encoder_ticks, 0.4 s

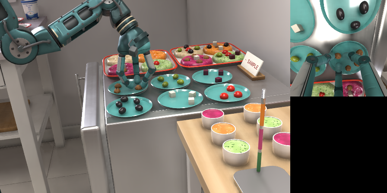R joints -31 11 103 -31 -88 -133, 446 155 876, 0 0 -100, -93 37 0, 25, tips 0 -21 153, 18 11 153, -18 10 153. Torso joints 727. Base. Camera 601 -752 1235, -14 90 -41, 99 11 -8
1694,2168,3225,1698,1052,530,25,0,-21,153,18,11,153,-18,10,153,727,0,0,2048

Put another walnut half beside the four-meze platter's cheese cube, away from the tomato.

1676,2153,3240,1690,1045,545,25,0,-21,152,18,11,153,-18,11,153,727,0,0,2048
